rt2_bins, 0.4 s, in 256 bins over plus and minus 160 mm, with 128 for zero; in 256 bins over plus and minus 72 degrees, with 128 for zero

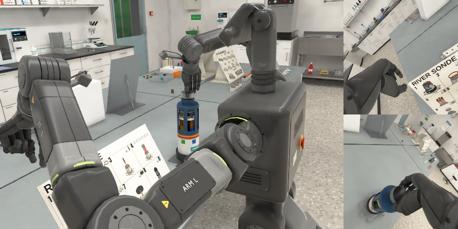R 381 -247 305, 0 1 -100, 45 -89 -1, 48, tips 14 17 124, 21 80 125, 4 79 126, -12 73 122, -28 75 110. L 381 441 332, 0 0 -100, -100 0 0, 9, tips 15 -30 124, 15 -65 125, 6 -43 74, -10 -40 66, -22 -39 60. Base. Camera -161 747 626, 50 -80 -34, -85 -52 -3

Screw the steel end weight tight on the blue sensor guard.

0 129 128 128 127 128 91 168 128 129 127 128 128 128 128 127 127 128 128 128 128 128 128 128 128 128 128 128 128 230 128 128 128 128 128 128 128 128 128 128 128 128 128 128 128 128 128 128
